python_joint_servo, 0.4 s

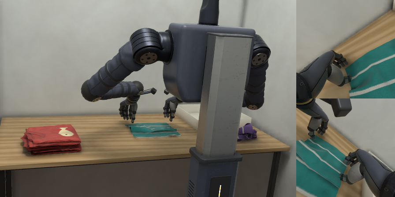R joints 31 31 -61 110 7 -72 62, 501 -73 72, 8 6 -99, 99 9 8, 38, tips 15 21 124, 21 73 126, 4 74 125, -12 73 122, -28 75 109. L joints 43 30 -69 91 16 -66 69, 577 108 43, 3 -5 -100, -100 -6 -2, 36, tips 14 -21 124, 21 -72 125, 4 -72 125, -13 -72 121, -28 -75 109. Torso joints 760. Base. Camera -1134 630 610, 91 -32 -24, -32 -95 7
right.servo_j([0.543, 0.536, -1.070, 1.914, 0.130, -1.262, 1.075])
right.gripper.move(0.038)
right.move_thumb(0.015, 0.021, 0.124)
right.move_index(0.021, 0.073, 0.126)
right.move_middle(0.004, 0.074, 0.125)
right.move_ring(-0.012, 0.073, 0.122)
right.move_little(-0.028, 0.075, 0.109)
left.servo_j([0.759, 0.515, -1.202, 1.591, 0.288, -1.146, 1.201])
left.gripper.move(0.036)
left.move_thumb(0.014, -0.021, 0.124)
left.move_index(0.021, -0.072, 0.125)
left.move_middle(0.004, -0.072, 0.125)
left.move_ring(-0.013, -0.072, 0.121)
left.move_little(-0.028, -0.075, 0.109)
torso.move(0.760)
base.move(0.000, 0.000, 0.000)

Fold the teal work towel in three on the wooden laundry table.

right.servo_j([0.611, 0.500, -1.057, 1.761, 0.214, -1.208, 1.043])
right.gripper.move(0.036)
right.move_thumb(0.015, 0.022, 0.124)
right.move_index(0.021, 0.072, 0.126)
right.move_middle(0.004, 0.073, 0.125)
right.move_little(-0.028, 0.074, 0.109)
left.servo_j([0.754, 0.514, -1.204, 1.585, 0.283, -1.140, 1.203])
left.move_ring(-0.013, -0.073, 0.121)
left.move_little(-0.027, -0.075, 0.109)
